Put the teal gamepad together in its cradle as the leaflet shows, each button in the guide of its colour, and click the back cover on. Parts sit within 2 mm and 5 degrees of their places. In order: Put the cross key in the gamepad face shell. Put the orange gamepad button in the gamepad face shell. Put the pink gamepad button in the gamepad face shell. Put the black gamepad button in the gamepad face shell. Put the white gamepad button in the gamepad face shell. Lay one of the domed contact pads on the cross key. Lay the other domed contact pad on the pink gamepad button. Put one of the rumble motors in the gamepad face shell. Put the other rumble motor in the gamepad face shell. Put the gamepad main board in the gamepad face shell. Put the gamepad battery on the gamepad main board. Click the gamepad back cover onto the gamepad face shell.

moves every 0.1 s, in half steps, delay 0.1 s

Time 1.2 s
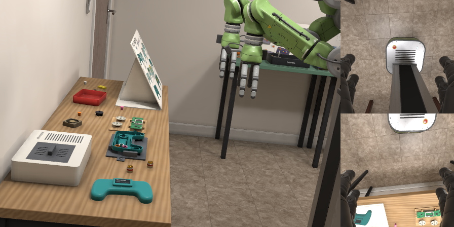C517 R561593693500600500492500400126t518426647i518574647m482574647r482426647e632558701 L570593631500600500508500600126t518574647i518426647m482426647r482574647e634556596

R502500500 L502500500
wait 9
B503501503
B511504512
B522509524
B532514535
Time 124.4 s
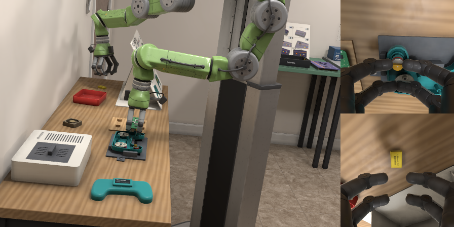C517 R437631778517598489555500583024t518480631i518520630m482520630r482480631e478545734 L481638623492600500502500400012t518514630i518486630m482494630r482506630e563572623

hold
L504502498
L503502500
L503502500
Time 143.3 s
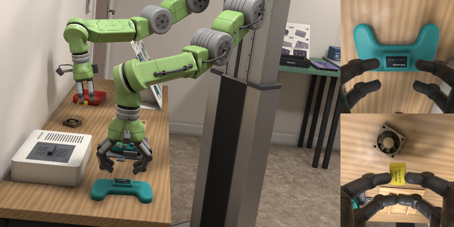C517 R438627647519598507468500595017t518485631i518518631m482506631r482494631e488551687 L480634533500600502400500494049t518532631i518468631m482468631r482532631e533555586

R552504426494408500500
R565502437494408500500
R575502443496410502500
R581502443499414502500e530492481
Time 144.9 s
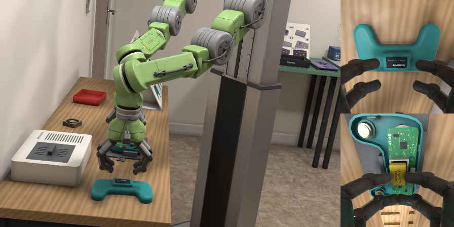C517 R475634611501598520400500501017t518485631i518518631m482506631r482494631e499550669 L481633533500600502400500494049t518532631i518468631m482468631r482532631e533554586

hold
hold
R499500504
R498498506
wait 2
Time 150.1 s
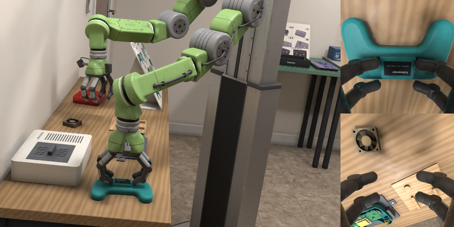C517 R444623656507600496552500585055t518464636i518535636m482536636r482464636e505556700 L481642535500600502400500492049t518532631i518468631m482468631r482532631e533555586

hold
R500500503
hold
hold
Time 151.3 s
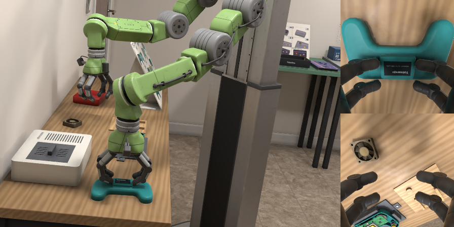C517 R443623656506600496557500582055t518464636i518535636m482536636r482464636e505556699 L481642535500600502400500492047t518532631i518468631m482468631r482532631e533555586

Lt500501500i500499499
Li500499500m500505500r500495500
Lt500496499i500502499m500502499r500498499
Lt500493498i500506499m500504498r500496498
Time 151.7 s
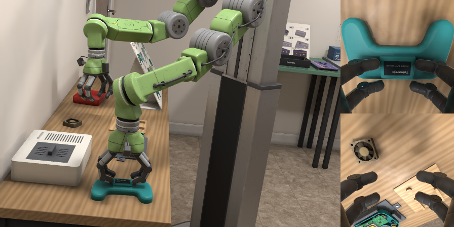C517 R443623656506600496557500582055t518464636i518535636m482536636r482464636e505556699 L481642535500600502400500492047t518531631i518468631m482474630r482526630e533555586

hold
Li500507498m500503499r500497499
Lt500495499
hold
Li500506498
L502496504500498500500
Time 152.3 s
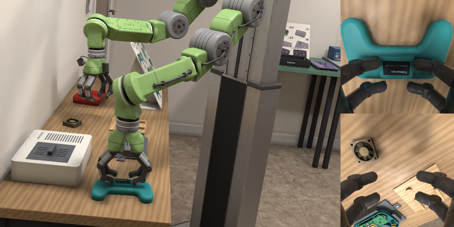C517 R443623656506600496557500582055t518464636i518535636m482536636r482464636e505556699 L481642535500600501400500492045t518529631i518468630m482478629r482523629e533555586

L502488507
L499470517500492500500
L495452533500482500500
L493444552500472500500
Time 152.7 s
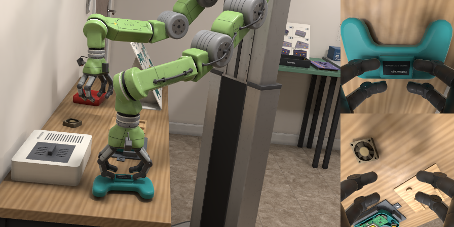C517 R443624656506600496557500582055t518464636i518535636m482536636r482464636e505556699 L480636538500600501401500485045t518529631i518468631m482478629r482522629e535557590

L489446572500462500500
L486458590500452500500
L483476603501442498500
L483490609501436498500
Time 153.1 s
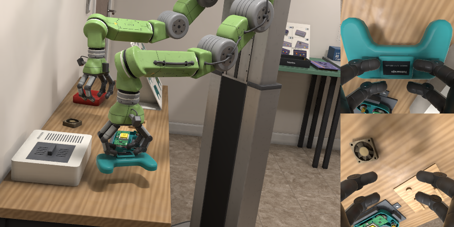C517 R443623657506600496557500582055t518464636i518535636m482536636r482464636e505556699 L477628556499600500412499453045t518529631i518468631m482478629r482522629e540562602

L482496611503436500500
L485498610503436500500
L486500609503436500500
L489500609503436500500
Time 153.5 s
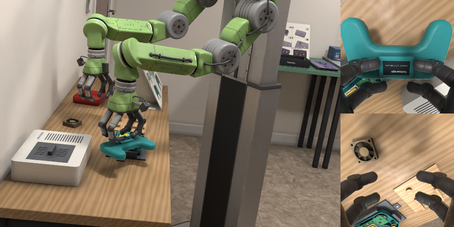C517 R443624657506600496557500582055t518464636i518535636m482536636r482464636e505556699 L474627579499600500443500418045t518529631i518468631m482478629r482522629e544566612

L490500607502436501500
L492500598500440500500
L495500585503448500500
L495504567503460500500
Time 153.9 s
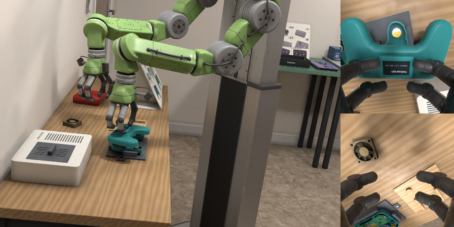C517 R443623657506600496557500582055t518464636i518535636m482536636r482464636e505556699 L472627600499600500484499401045t518529631i518468631m482478629r482522629e548568618

L498514548502470501500
L500516531502480501500
L503514515
L500508506500498500500
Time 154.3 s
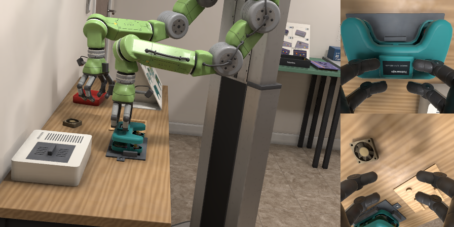C517 R443624657506600496557500582055t518464636i518535636m482536636r482464636e505556699 L471631607499600500499500400045t518529631i518468631m482478629r482522629e548569620

L502504501
hold
hold
hold
L503500500502500501500
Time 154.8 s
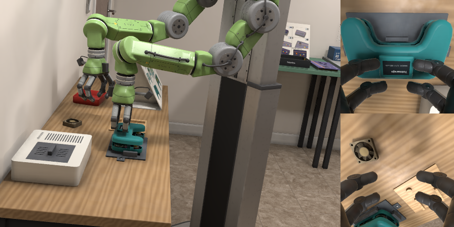C517 R443624657506600496557500582055t518464636i518535636m482536636r482464636e505556699 L471631607499600500499500400045t518529631i518468631m482478629r482522629e548569620

L504502498500500503500
L504506498
L503510500
L502508501
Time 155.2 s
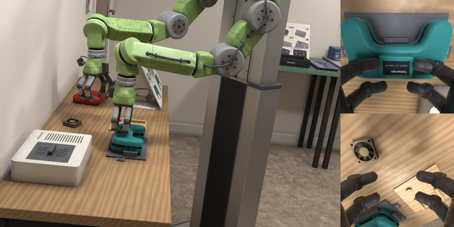C517 R443623657506600496557500582055t518464636i518535636m482536636r482464636e505556699 L472633607498600500499500400045t518529631i518468631m482478629r482522629e549569620

L500504500
L500504500
L503504500t500495497i500505499
hold
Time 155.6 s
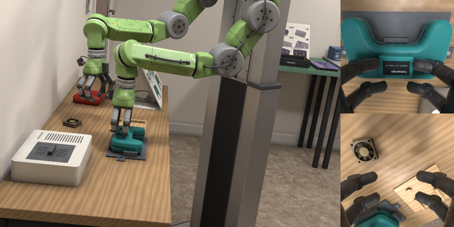C517 R443624657506600496557500582055t518464636i518535636m482536636r482464636e505556699 L471634607497600500499500400045t518529631i518468631m482478629r482522629e549569620

hold
hold
L502502501
L502508501
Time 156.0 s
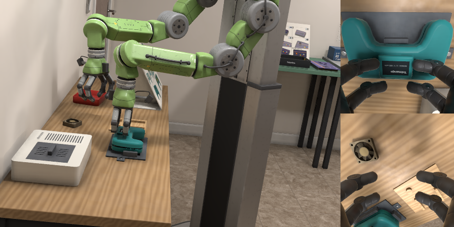C517 R443624657506600496557500582055t518464636i518535636m482536636r482464636e505556699 L471634607497600500500500400045t518528630i518468631m482478629r482522629e549569620

L502512501
L503516500
L503518500
L503518500
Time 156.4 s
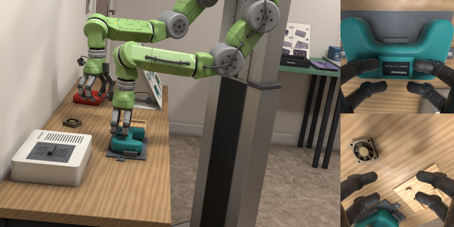C517 R444623657506600496557500582055t518464636i518535636m482536636r482464636e505556699 L471635607497600500499500400045t518529629i518467629m482478629r482522629e548569620

L504518501
L504520501
hold
L504520501
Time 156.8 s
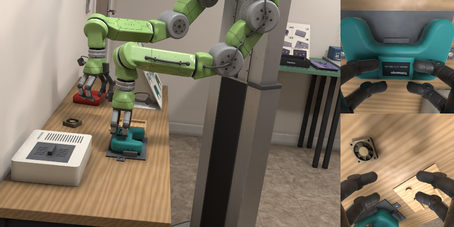C517 R444623657506600496557500582055t518464636i518535636m482536636r482464636e505556699 L471636607498600500499500400046t518529628i518467628m482478629r482522629e548569620

hold
hold
L503520500
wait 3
L504512501
L504504501
L504498501
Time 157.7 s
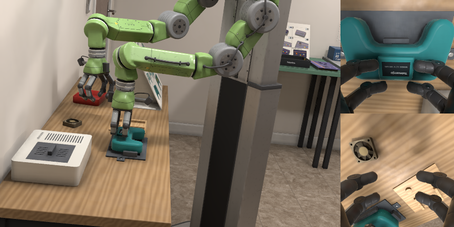C517 R444623657506600496557500582055t518464636i518535636m482536636r482464636e505556699 L471636607498600500499500400046t518529629i518468628m482478629r482522629e548569620

L504494501t500496500i500505500
Lt500499499i500502499
L503496503t500501499i500500499m500499500r500501500
Lt500502499i500499501m500498500r500502500
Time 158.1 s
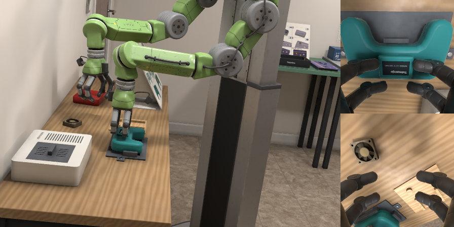C517 R443624657506600496557500582055t518464636i518535636m482536636r482464636e505556699 L471635607498600500499500400045t518529630i518468630m482478629r482522629e549569620

Lt500503499i500497503m500497500r500503500
Lt500504502i500494508m500491503r500509503
Lt500503503i500497505
Li500501501m500493503r500507503
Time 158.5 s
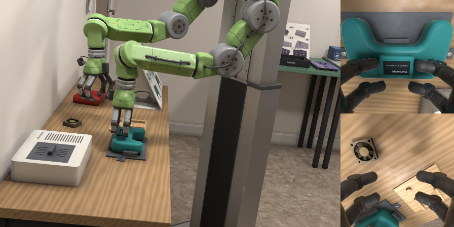C517 R443623657506600496557500582055t518464636i518535636m482536636r482464636e505556699 L471635607497600500499500400054t518533630i518463635m482472630r482528630e549569620

L503498500i500504496
L503488500i500503497
L503478500
L502482501m500499500
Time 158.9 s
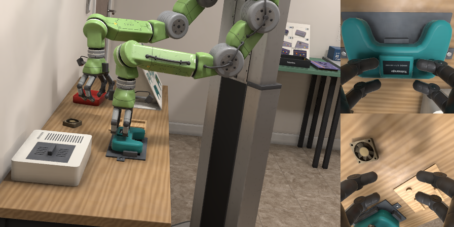C517 R443623657506600496557500582055t518464636i518535636m482536636r482464636e505556699 L471633607497600500499500400051t518534632i518467633m482467632r482533632e549569620

hold
hold
hold
L503492500
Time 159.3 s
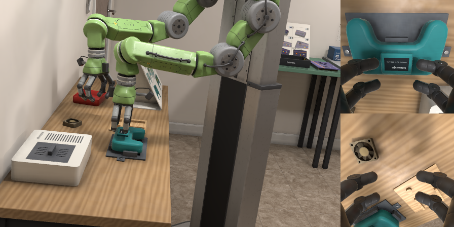C517 R443623657506600496557500582055t518464636i518535636m482536636r482464636e505556699 L471632607497600500499500400051t518534632i518467633m482467632r482533632e549569620

L510482501
L523464504
L539450507
L557436510
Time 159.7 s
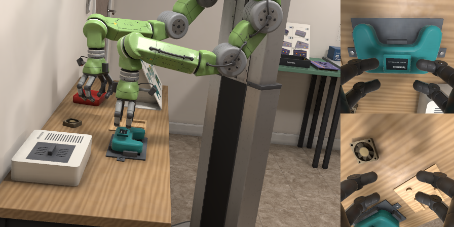C517 R443624657506600496557500582055t518464636i518535636m482536636r482464636e505556699 L476625608497600500500500400051t518534632i518467633m482467632r482533632e553569621

L571430513
L571438513
L561450512
L543468508
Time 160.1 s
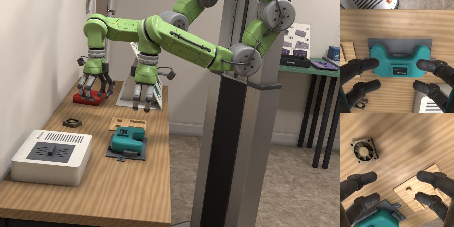C517 R443623657506600496557500582055t518464636i518535636m482536636r482464636e505556699 L489612610496600500500500400051t518534632i518467633m482467632r482533632e565567623

L527484505
L514494502
hold
hold
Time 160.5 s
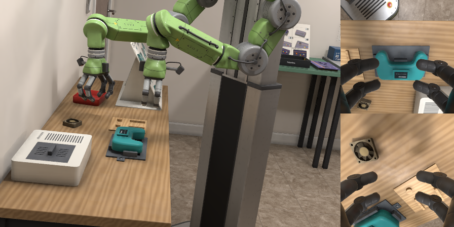C517 R443624657506600496557500582055t518464636i518535636m482536636r482464636e505556699 L493609611497600500500500400051t518534632i518467633m482467632r482533632e568567623

hold
hold
hold
hold
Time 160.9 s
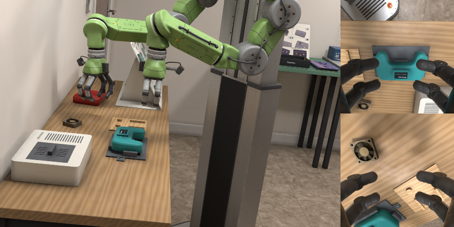C517 R443623657506600496557500582055t518464636i518535636m482536636r482464636e505556699 L493609611497600500500500400051t518534632i518467633m482467632r482533632e568567623

hold
hold
hold
hold
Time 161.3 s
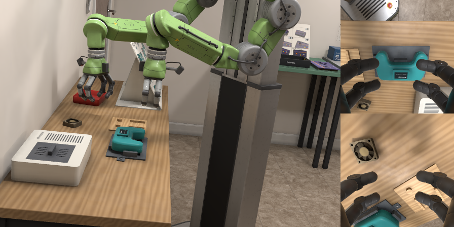C517 R443624657506600496557500582055t518464636i518535636m482536636r482464636e505556699 L493609611497600500499500400051t518534632i518467633m482467632r482533632e568567623

done
